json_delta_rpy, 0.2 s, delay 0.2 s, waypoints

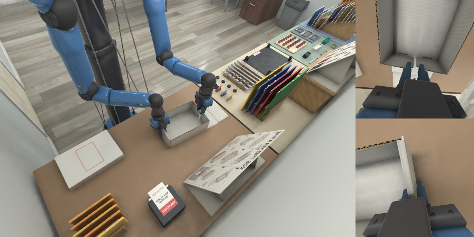R 399 -90 21, 28 -10 -96, -36 -93 -1, 15. L 490 143 85, 2 0 -100, -93 36 -2, 21. Base. Camera 735 -501 914, -31 50 -81, 80 60 7

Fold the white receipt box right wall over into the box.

{"right": {"position": {"x": 4.4, "y": -0.2, "z": -0.8}, "rotation": {"roll": -0.3, "pitch": -1.2, "yaw": 0.0}, "grip": 0.12}, "left": {"position": {"x": 3.6, "y": 0.8, "z": -2.3}, "rotation": {"roll": -0.2, "pitch": 0.4, "yaw": 0.0}, "grip": 0.24}, "base": {"forward": -0.1, "left": 0.1, "turn_left": 0.0}}
